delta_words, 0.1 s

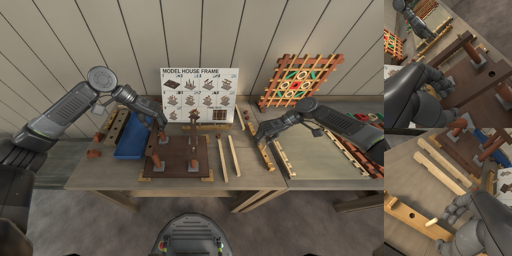R 348 519 361, 0 100 0, -100 0 -7, 33, tips 15 23 124, 24 71 125, 6 71 125, -10 40 66, -21 39 60. L -144 378 328, 2 100 0, -100 2 3, 19, tips 15 -29 125, 24 -64 125, 6 -63 125, -10 -43 56, -22 -42 51. Base. Head 0 45. Camera 1349, 0 75 66, 100 0 0

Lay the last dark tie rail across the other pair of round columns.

R right 0 tipaway 0t500500500i500500500r500500500l499500500 L right 1 down 11 tipnear 1 close 15t500486496i499506498m500509496r500500500l500500500 B500500500 E500499
